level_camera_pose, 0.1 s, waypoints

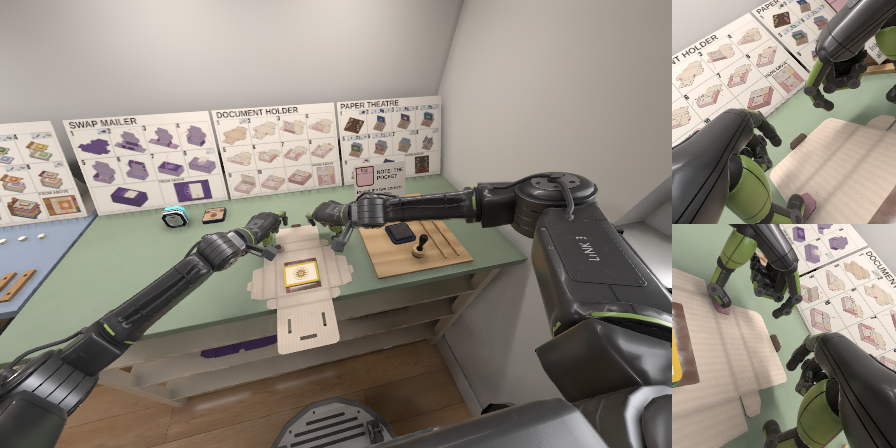R -38 488 472, -13 95 28, -82 -26 52, 40, tips 15 9 116, 15 84 116, 6 44 74, -10 40 66, -21 39 59. L -160 491 457, 24 89 39, -20 44 -88, 39, tips 15 -10 115, 15 -84 116, 6 -44 74, -10 -40 66, -21 -39 60. Base. Head -12 44. Camera 1315, 0 70 72, 100 0 0
R490622368487595528418474552040t500500500i500500500m500500500r500500500l500500500 L460623364524589539480544412039t500500500i500500500m500500500r500500500l500500500 B500500500 E500500

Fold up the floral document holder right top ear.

R490622368486595529419473552040t500499500r500501500l500500499 L459624364523589539480544412042t497504501i500500501l499500500 E503499
